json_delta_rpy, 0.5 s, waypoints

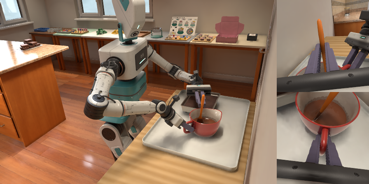R 467 -203 52, 52 47 -71, 67 -74 0, 14. L 516 -172 187, 24 -97 -7, -97 -24 0, 12. Base. Camera 596 -1194 762, -34 83 -44, 94 35 -7

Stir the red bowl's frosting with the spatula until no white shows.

{"right": {"position": {"x": 0.3, "y": 0.6, "z": 0.1}, "rotation": {"roll": 0.3, "pitch": -0.2, "yaw": 0.5}, "grip": 0.00}, "left": {"position": {"x": 53.6, "y": -45.7, "z": 0.4}, "rotation": {"roll": 0.1, "pitch": 0.4, "yaw": 0.0}, "grip": 0.00}}
